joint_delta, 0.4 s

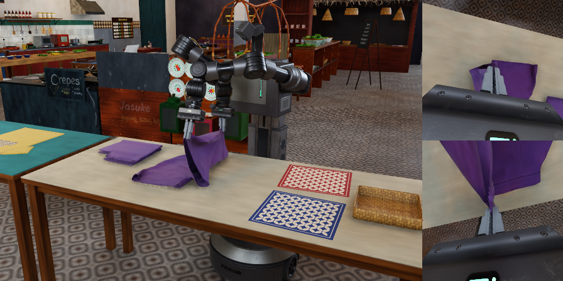R joints 119 -3 -109 141 -55 3 41, 287 -59 157, 0 -1 -100, 16 -99 1, 4. L joints 109 -6 -113 62 -71 4 -12, 687 26 226, 42 7 -91, 16 -99 0, 3. Torso joints 715. Base. Camera 1917 1021 689, -78 -55 -29, -58 82 0

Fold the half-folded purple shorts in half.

R500486509474497516463497 L510548495558496488535497 B500500466
